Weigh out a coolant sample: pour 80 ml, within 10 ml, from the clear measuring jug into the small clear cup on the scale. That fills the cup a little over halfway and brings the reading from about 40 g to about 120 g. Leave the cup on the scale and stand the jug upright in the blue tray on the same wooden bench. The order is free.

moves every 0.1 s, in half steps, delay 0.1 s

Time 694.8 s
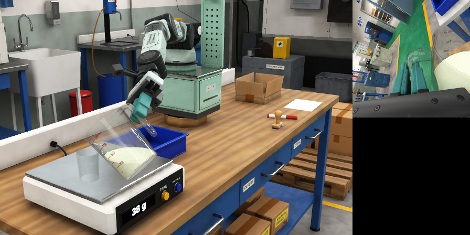C517 R476573485491534407438571532009e485535620

hold
hold
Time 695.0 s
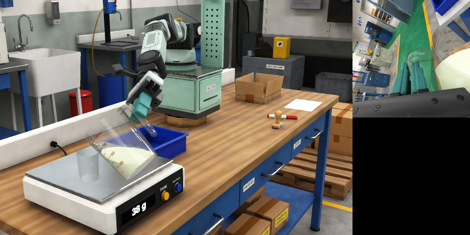C517 R476573485491534407438571532009e485535620

hold
hold
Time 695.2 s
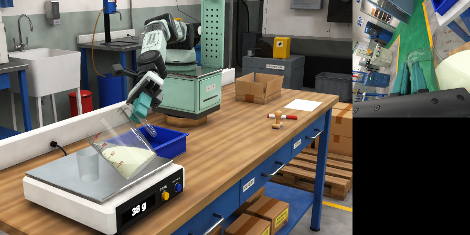C517 R476573485491534407438571532009e485535620

hold
hold
